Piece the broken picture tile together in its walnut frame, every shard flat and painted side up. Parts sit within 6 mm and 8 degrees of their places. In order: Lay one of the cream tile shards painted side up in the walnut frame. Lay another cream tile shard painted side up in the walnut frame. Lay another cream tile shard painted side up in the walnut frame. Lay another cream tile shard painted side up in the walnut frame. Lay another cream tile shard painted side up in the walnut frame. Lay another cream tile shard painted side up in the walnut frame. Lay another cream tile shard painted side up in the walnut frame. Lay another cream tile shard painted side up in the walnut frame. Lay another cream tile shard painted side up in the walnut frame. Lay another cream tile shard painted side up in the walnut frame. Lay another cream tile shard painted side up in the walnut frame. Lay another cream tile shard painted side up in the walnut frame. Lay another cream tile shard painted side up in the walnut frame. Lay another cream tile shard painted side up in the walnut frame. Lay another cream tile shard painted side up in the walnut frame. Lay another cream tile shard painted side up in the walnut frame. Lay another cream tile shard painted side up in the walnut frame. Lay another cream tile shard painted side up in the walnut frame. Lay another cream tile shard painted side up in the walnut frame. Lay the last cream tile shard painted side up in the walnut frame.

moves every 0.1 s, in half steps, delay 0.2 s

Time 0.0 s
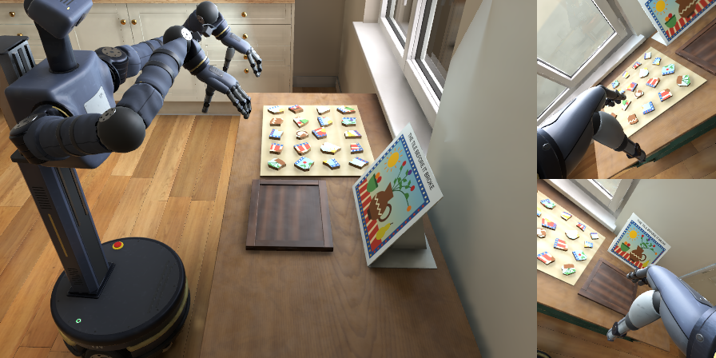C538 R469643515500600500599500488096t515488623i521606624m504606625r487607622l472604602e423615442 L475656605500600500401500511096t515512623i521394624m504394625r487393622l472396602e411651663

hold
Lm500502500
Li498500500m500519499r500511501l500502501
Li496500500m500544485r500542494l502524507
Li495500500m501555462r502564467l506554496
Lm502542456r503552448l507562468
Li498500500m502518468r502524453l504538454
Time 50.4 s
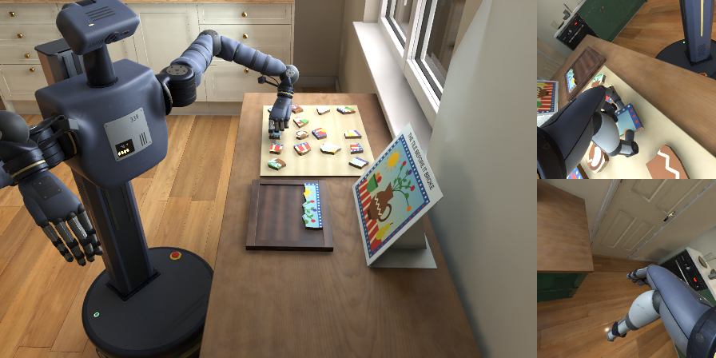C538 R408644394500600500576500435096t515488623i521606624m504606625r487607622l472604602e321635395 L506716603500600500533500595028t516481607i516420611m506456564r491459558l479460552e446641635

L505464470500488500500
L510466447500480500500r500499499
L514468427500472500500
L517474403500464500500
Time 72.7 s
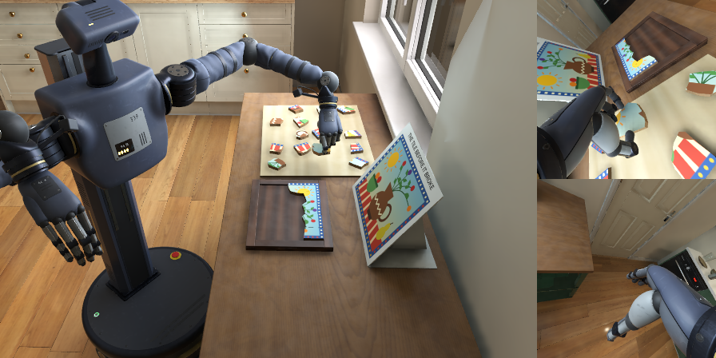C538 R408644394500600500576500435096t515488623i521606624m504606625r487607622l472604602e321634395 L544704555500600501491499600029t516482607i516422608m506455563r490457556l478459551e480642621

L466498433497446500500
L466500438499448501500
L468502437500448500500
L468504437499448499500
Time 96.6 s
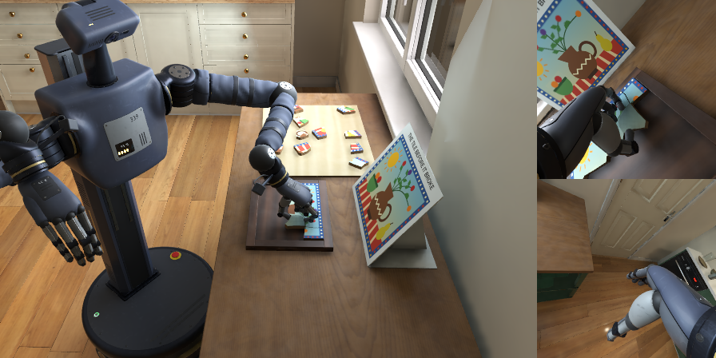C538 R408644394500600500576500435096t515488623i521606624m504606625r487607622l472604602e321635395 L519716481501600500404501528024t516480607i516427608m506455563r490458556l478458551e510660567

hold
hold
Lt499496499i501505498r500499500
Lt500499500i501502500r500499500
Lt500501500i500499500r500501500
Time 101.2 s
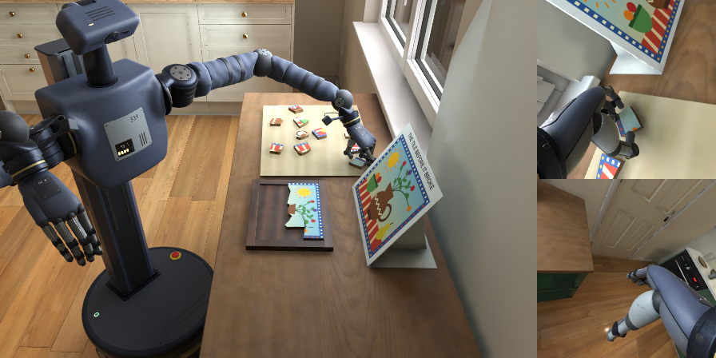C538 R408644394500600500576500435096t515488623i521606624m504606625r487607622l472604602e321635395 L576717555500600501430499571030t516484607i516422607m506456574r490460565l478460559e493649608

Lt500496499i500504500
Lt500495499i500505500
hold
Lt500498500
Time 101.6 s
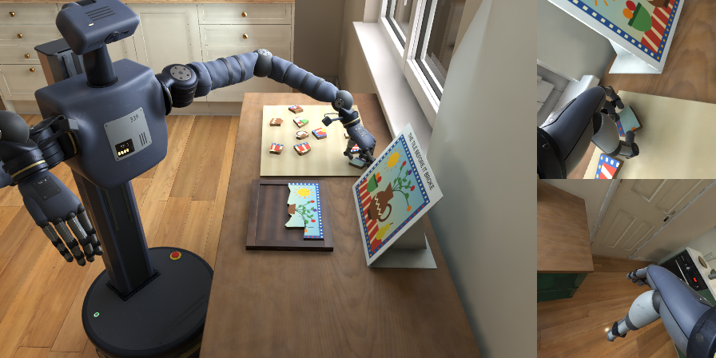C538 R408644394500600500576500435096t515488623i521606624m504606625r487607622l472604602e321635395 L576718555500600501430500571027t516482606i516424607m506456574r490460565l478460559e493649608

Lt500499500m500500499
Lt500496500i500505499m500500497r500500498l501500498
Lt500494499i501506498r500500497
Lm500500497l501500497
Lt501493498i501507498m500500497r500500497
Lm500500497r500500497l500500498
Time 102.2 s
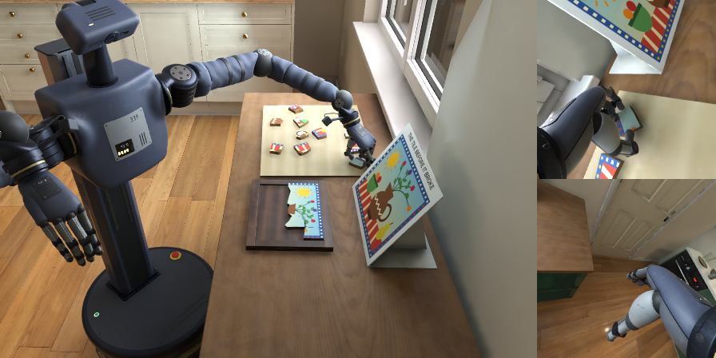C538 R408644394500600500576500435096t515488623i521606624m504606625r487607622l472604602e321635395 L576718555500600500429500571025t516481607i516426608m506456572r490460564l479460558e493649608

Lm500500497l500500498
Lm500500497r500500497l500500498
L500496500
L500490500m500500497r499499497l500499498
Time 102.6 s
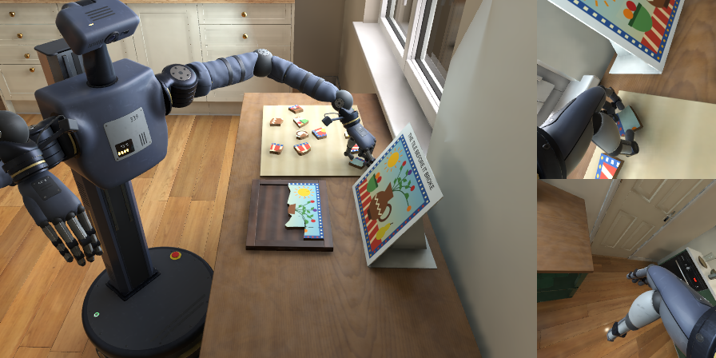C538 R408644394500600500576500435096t515488623i521606624m504606625r487607622l472604602e321635395 L576718555500600500430500571025t516481607i516426607m506456568r491460560l479460555e493649608

L500480500
L497472500499502499500t500493498m500500497l500499498
L487464497499508499500
L471462490500516500500m500499498r500499499l500499499
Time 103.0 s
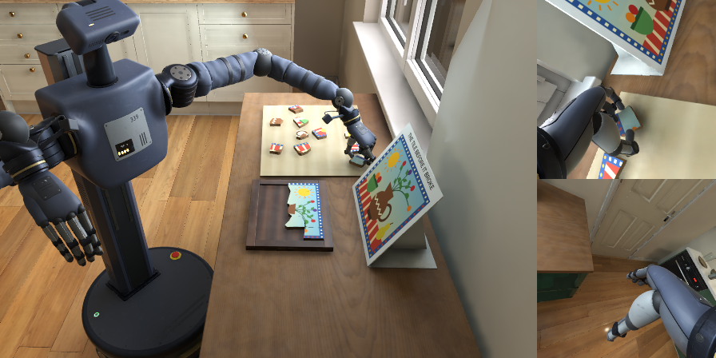C538 R408644394500600500576500435096t515488623i521606624m504606625r487607622l472604602e321635395 L576715555500600500430500571025t517481607i516426608m506456565r490459557l478459553e493648608

L451464483501528501500
L432468474500540500500
L416474463499554501500r500498499l500500499
L401480452499566501500
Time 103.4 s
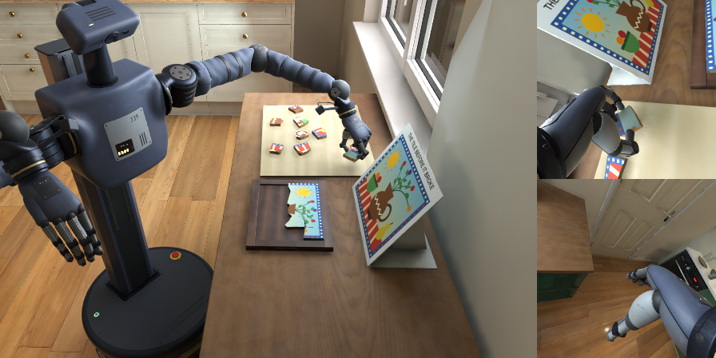C538 R408644394500600500576500435096t515488623i521606624m504606625r487607622l472604602e321635395 L568708552500600501442500581025t517481607i516426608m506455563r490458556l478458551e490646612

L394490441499574501500
L397496433500578500500
L403500422500582503500
Re501500501 L408502413500584503500e543514455
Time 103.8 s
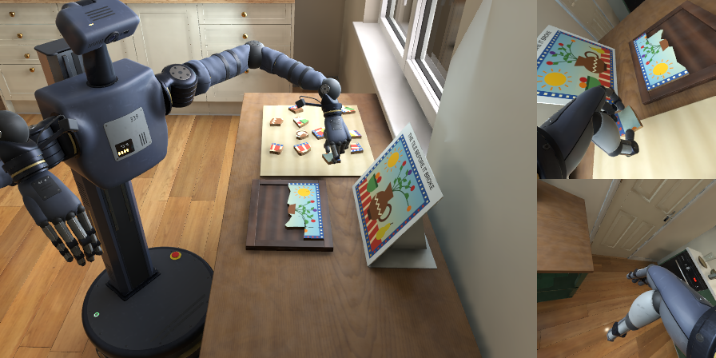C538 R408643394500600500576500435096t515488623i521606624m504606625r487607622l472604602e321635395 L547704541501600500487500599025t517481607i516426608m506455562r490457556l478458551e486644615

L419502404499584501500e556514437
L430498398499584501500
L440500393501582501500
L448500387500582500500
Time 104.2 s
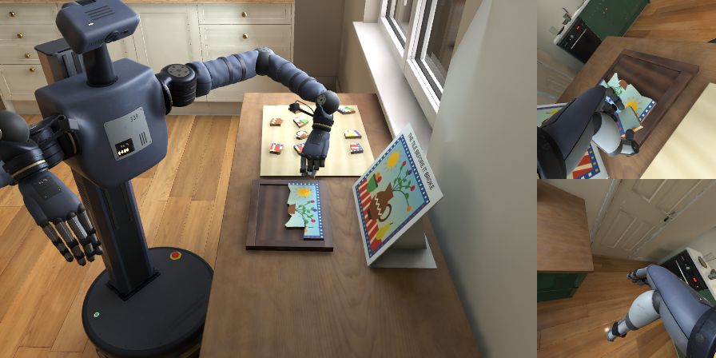C538 R408644394500600500576500435096t515488623i521606624m504606625r487607622l472604602e321635395 L528704522501600500547500588025t517481607i516426608m506455562r490457556l478458551e494646606

L460502382500582500500
L469506379500578500500e548518337
L480512381500572500500e531510332
L488516390500564500500e513508338
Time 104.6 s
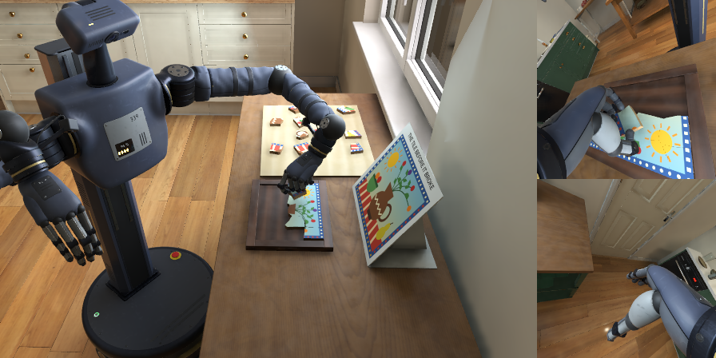C538 R408643394500600500576500435096t515488623i521606624m504606625r487607622l472604602e321635395 L518705497501600500590500544025t517481607i516426608m506455562r490457556l478458551e508652580

L493518406500554500500e497506356
L498520424500544500500
L500520446499530499500
L501520466499518499500
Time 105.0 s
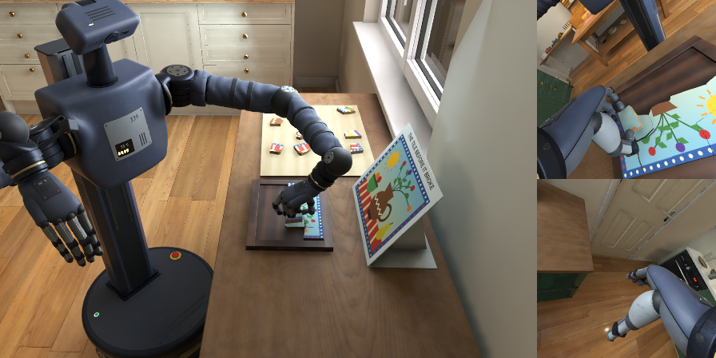C538 R408644394500600500576500435096t515488623i521606624m504606625r487607622l472604602e321635395 L516708475500600500600500501025t517481607i516426608m506455562r490457556l478458551e512654546

L500512484
L501504496500502500500
hold
hold
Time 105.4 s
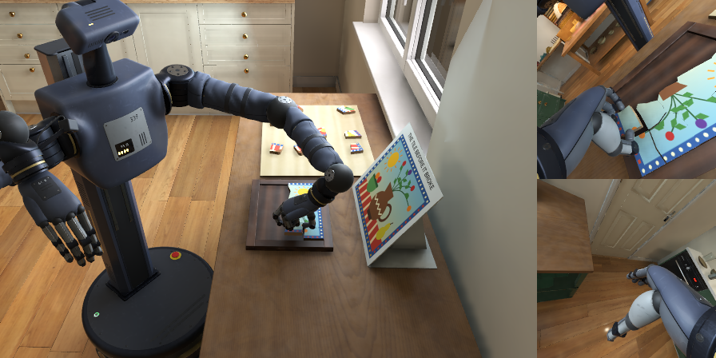C538 R408644394500600500576500435096t515488623i521606624m504606625r487607622l472604602e321635395 L516712469500600499599500489025t517481607i516426608m506455562r490457556l478458551e509655532

hold
L501504501501502499500
L503508500
L503510500501500499500
L500510500
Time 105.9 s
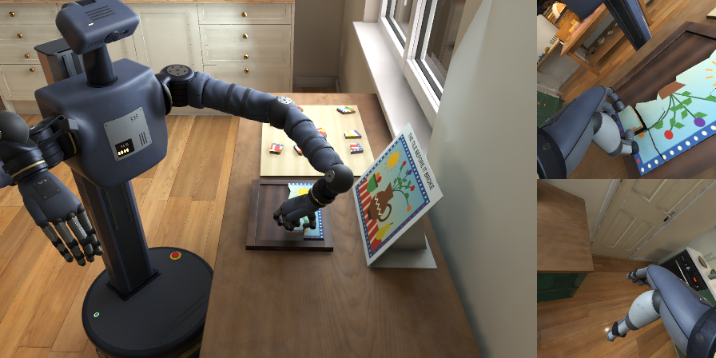C538 R408644394500600500576500435096t515488623i521606624m504606625r487607622l472604602e321635395 L517712469500600500599500488025t517481607i516426608m506455562r490457556l478458551e509656532

L500510500
L501508501
L503506503
L500506503
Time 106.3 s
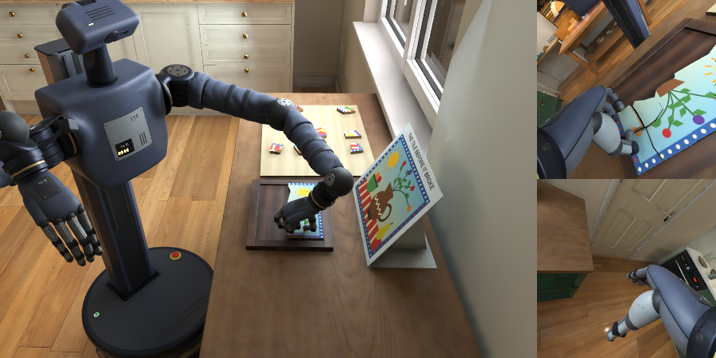C538 R408644394500600500576500435096t515488623i521606624m504606625r487607622l472604602e321635395 L517715469501600500599499488025t517481607i516426608m506455562r490457556l478458551e508656531

L501508501
L503506500
L503504500
hold
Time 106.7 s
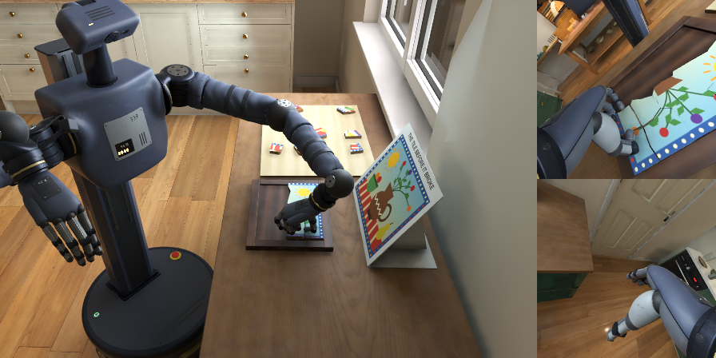C538 R408644394500600500576500435096t515488623i521606624m504606625r487607622l472604602e321635395 L517716469501600500599499488025t517481607i516426608m506455562r490457556l478458551e508657531

hold
Lt499494498i501506499
Lt500497499i501503499
Lt500501500i500500499
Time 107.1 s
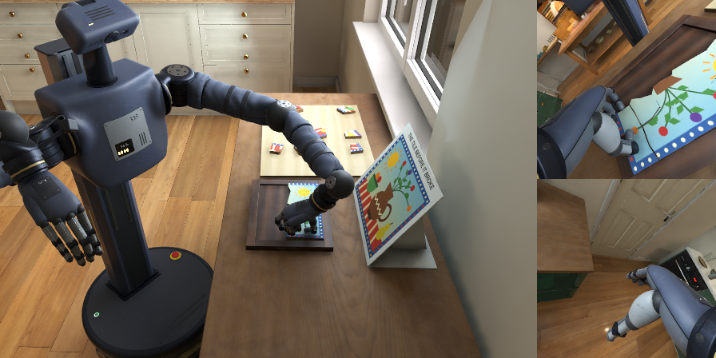C538 R408644394500600500576500435096t515488623i521606624m504606625r487607622l472604602e321635395 L518717469501600500599499488025t516481607i516425608m506455562r490457556l478458551e508658531

Lt500502500i500499499
hold
Li500498500m500501502r500501502l500501501
Lm500501506r500502504l500501503
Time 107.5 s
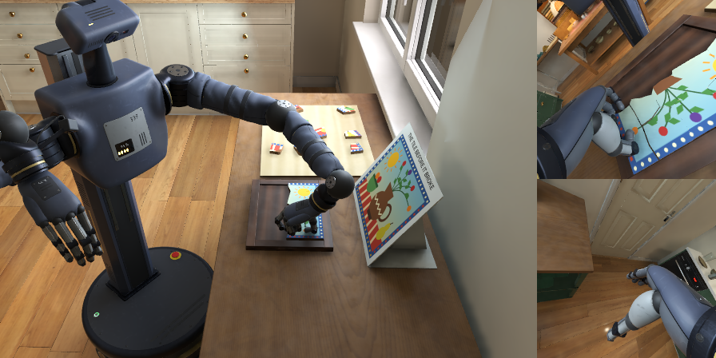C538 R408644394500600500576500435096t515488623i521606624m504606625r487607622l472604602e321635395 L518717469501600500599499488026t516481607i516425607m506455562r490457556l478458551e508658531

Lt500501500r500504505l501502506
L500490500m500500506r500502506l501500504
L500472500m500500506r500500504l501500502
L502460510500496500500m500500505r500499503l500500502
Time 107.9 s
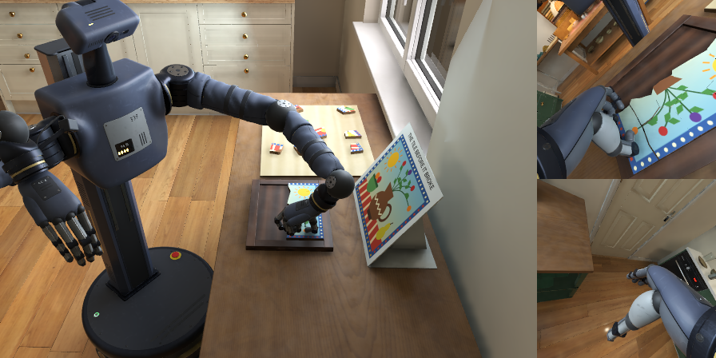C538 R408644394500600500576500435096t515488623i521606624m504606625r487607622l472604602e321635395 L518716469501600500599499488027t516482607i516423607m506456568r490460560l478460555e508658531

L506460521500488500500t499501500i499499500r500500502
L512464540500474500500t499502500r500500502
L521468561500462500500m500500501r500500502l500500502e518484591
L529472585500448500500i500499500e515482622
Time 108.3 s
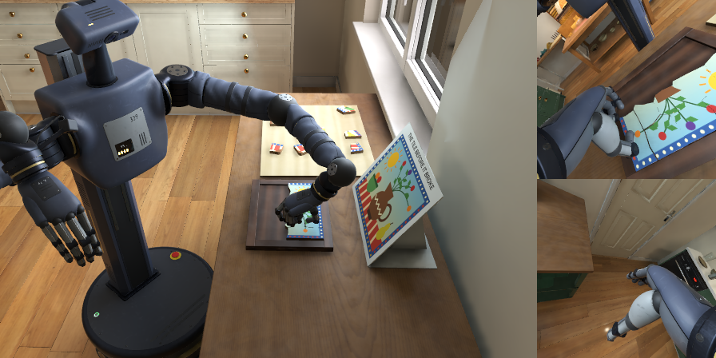C538 R408644394500600500576500435096t515488623i521606624m504606625r487607622l472604602e321635395 L518708472501600500600499494028t516483607i516423607m506456573r490460564l478460557e510655535

L534478600499436501500l501500501e503488644
L538488614499428501500e490490654
L540496621499424501500l501501501
L542500625500422500500
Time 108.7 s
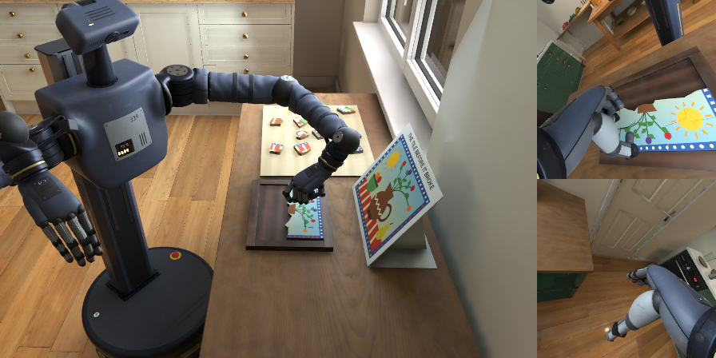C538 R408644394500600500576500435096t515488623i521606624m504606625r487607622l472604602e321635395 L525703491501600501594499535030t516484607i516422607m506456574r490459566l478460559e512652559

L542498625500422500500
L542500625500422500500
L543500623500422500500
L543500623500420500500
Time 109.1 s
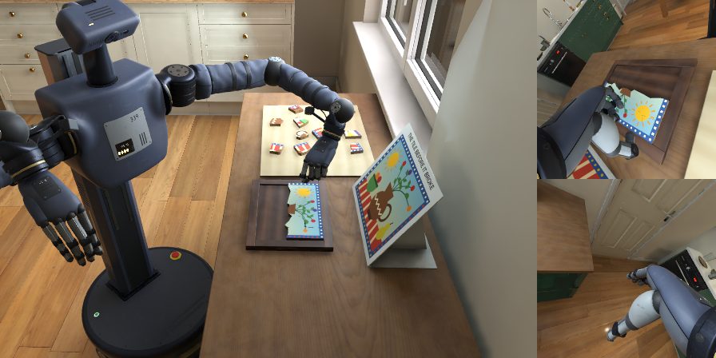C538 R408644394500600500576500435096t515488623i521606624m504606625r487607622l472604602e321635395 L534703518500600501558499581030t516484607i516422607m506456574r490460566l479461560e504649592

L542500625500420500500
L540500624500422500500
L541500622499422499500
L543500623500422500500e434482551
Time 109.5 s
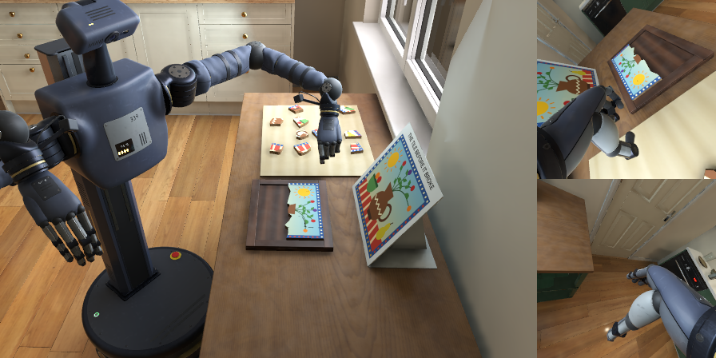C538 R408644394500600500576500435096t515488623i521606624m504606625r487607622l472604602e321635395 L543703545500600501502499600030t516484607i516422607m506456574r490460566l479461560e488644614

L542500625500422500500e437484541
L543500623501422499500
L542500625501422499500
L541500622501422499500
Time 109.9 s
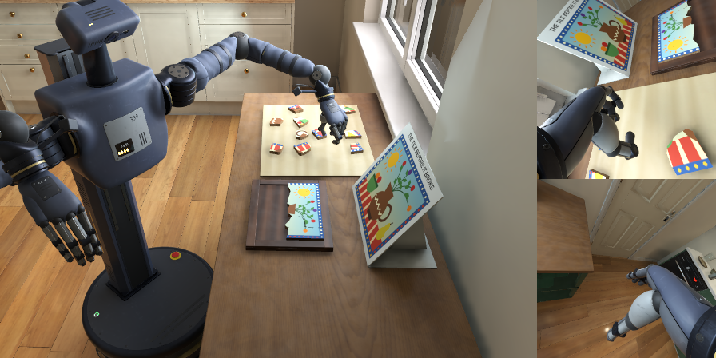C538 R408644394500600500576500435096t515488623i521606624m504606625r487607622l472604602e321635395 L552703572499600500446500584030t516484607i516422607m506456574r490460566l479461560e473639625

L543500623501420499500
L543500623501420499500
L543500623501422501500
L543504623501422501500
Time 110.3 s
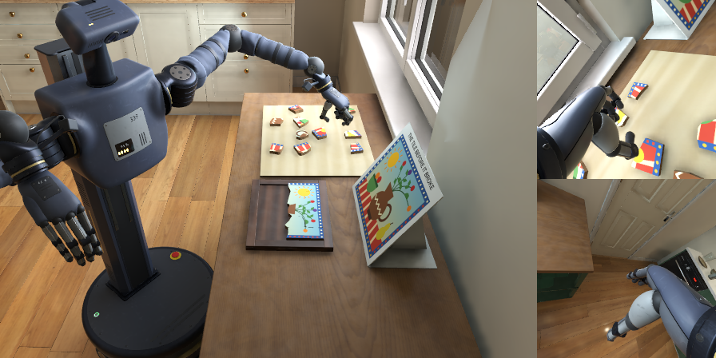C538 R408644394500600500576500435096t515488623i521606624m504606625r487607622l472604602e321635395 L561703599500600499408500539030t516484607i516422607m506456574r490460566l479461560e466634628

L544510622503420500500
L543514618503424500500
L539520610503428500500
L533528596503436500500
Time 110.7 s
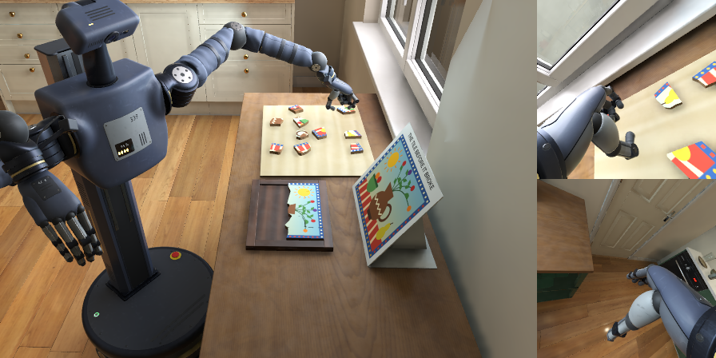C538 R408644394500600500576500435096t515488623i521606624m504606625r487607622l472604602e321635395 L570704626500600499402500482030t516484607i516422607m506456574r490460566l479461560e469631626

L529532579503448500500
L521532558503462500500
L514532539501474501500
L508524521501486501500
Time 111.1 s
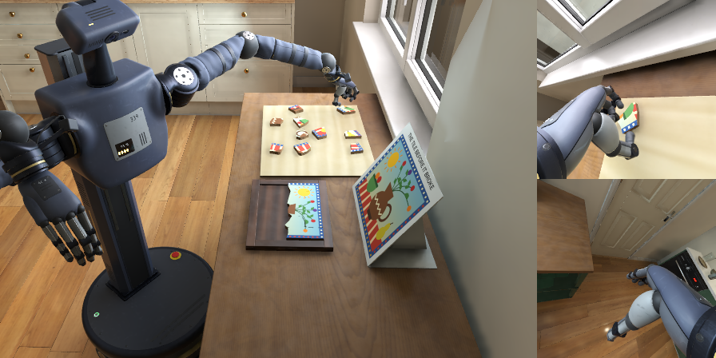C538 R408644394500600500576500435096t515488623i521606624m504606625r487607622l472604602e321635395 L577709645500600499419500442030t516484607i516422607m506456574r490459566l479461560e479637621

hold
hold
hold
L499502499t500499500i500501501
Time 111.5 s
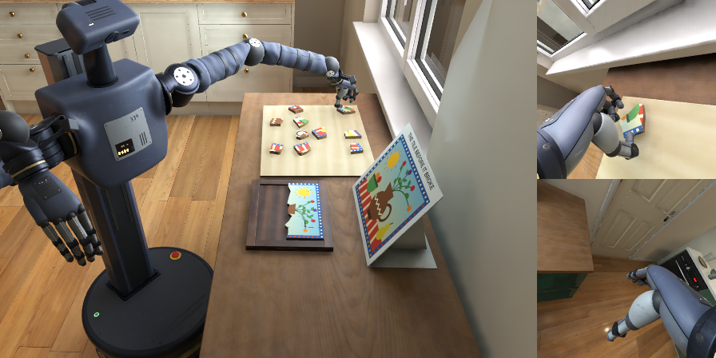C538 R409644394500600500576500435096t515488623i521606624m504606625r487607622l472604602e321635395 L578713649500600500424500435030t516484607i516422607m506456574r490459566l479461560e484642617

L497512500500502500500
L495520503500506500500i500501500
L497522503500506500500
L499518501
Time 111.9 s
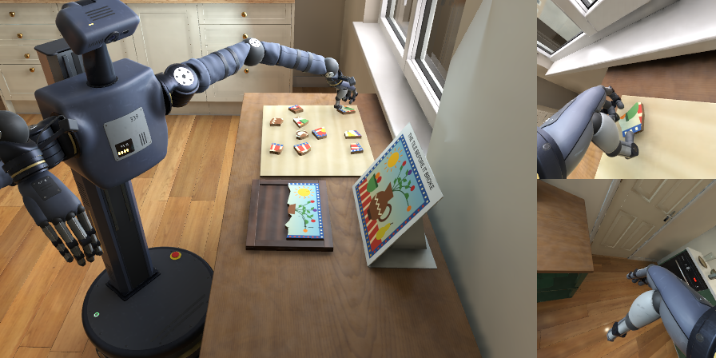C538 R408644394500600500576500435096t515488623i521606624m504606625r487607622l472604602e321635395 L578714649500600500423500436029t515483607i516423608m506456574r490459566l479461560e484642617

L500512500
L500506500
hold
hold
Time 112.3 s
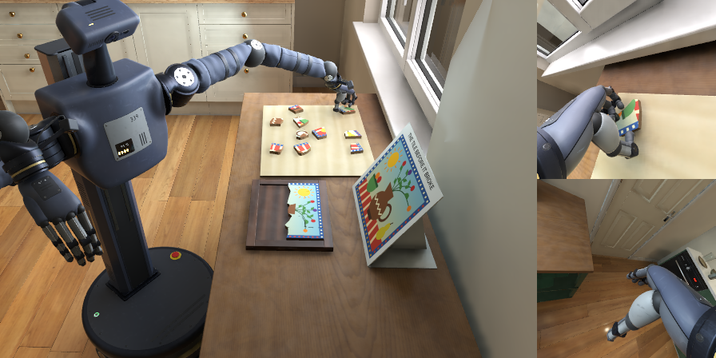C538 R408644394500600500576500435096t515488623i521606624m504606625r487607622l472604602e321635395 L578718650500600500422500437029t515483607i516423607m506456574r490460566l479461560e485643617

L500500500t501495499i500504500
Lt501494499i500505500
hold
Lt500501500i500501500
Lt500499499i500503499m500500499r500500499l500500499
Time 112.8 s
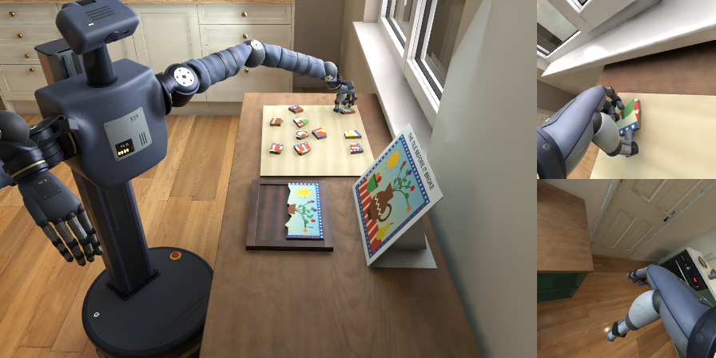C538 R408644394500600500576500435096t515488623i521606624m504606625r487607622l472604602e321635395 L578718650500600500422500437024t516480606i516425607m506456574r490459566l479461560e485643617

Lt500497499i500504499m500500497r500500497l500500498
Ll500500497
Lt501496499i501504499m500500497r500500497
Lt501495499i501505499m500500497r500500497l501499497
Li501506498m500500497r500500497
Lt500494499i501507498m500500497r500500497l501499498
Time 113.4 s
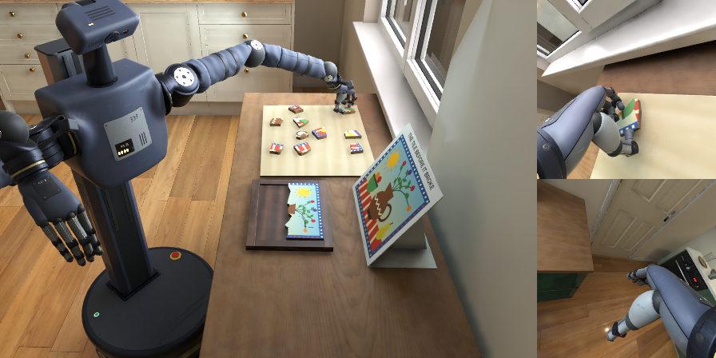C538 R408644394500600500576500435096t515488623i521606624m504606625r487607622l472604602e321635395 L578718650500600500422500437024t516480606i516426607m506456571r490460563l479461557e485643617

Lm500500497r500500497l500500498
L500496500
L500490500m500500497r500499498l500500498
L499480501
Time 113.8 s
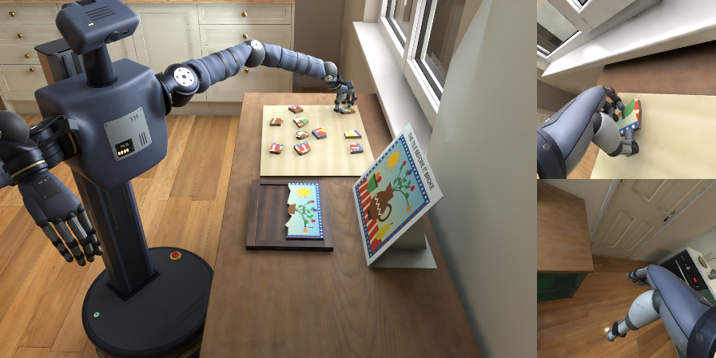C538 R408644394500600500576500435096t515488623i521606624m504606625r487607622l472604602e321635395 L578718650500600500422500437024t516480606i516426607m506456567r490460560l479460554e485643617

L499470499
L496464486500506500500m500499498r499499498l500499499
L492464469500512500500
L488464447500522500500
